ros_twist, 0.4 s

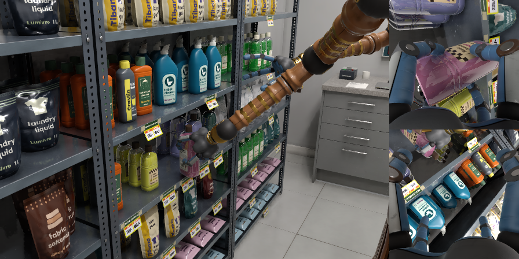R 562 -193 1250, 70 62 -34, 26 23 94, 195, tips 0 -110 179, 110 0 178, 0 110 179, -110 0 178. L 789 -45 941, 76 -28 -58, -63 -52 -57, 81, tips 0 55 178, 46 8 177, -7 -45 177, -49 -4 178. Camera -7 1270 1581, 48 -81 -33, -86 -51 0

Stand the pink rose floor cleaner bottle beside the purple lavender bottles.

right_twist: {linear: {x: -0.001, y: 0.001, z: 0.000}, angular: {x: 0.00, y: 0.00, z: 0.00}}
right_gripper: {position: 0.195}
right_thumb: {thumb_x: 0.000, thumb_y: 0.000, thumb_z: 0.000}
right_index: {index_x: 0.000, index_y: 0.000, index_z: 0.000}
right_middle: {middle_x: 0.000, middle_y: 0.000, middle_z: 0.000}
right_ring: {ring_x: 0.000, ring_y: 0.000, ring_z: 0.000}
left_twist: {linear: {x: 0.126, y: 0.002, z: -0.011}, angular: {x: 0.00, y: 0.00, z: 0.01}}
left_gripper: {position: 0.066}
left_thumb: {thumb_x: 0.003, thumb_y: 0.000, thumb_z: 0.001}
left_index: {index_x: 0.000, index_y: -0.008, index_z: 0.000}
left_middle: {middle_x: 0.004, middle_y: -0.002, middle_z: 0.000}
left_ring: {ring_x: 0.001, ring_y: 0.009, ring_z: -0.001}
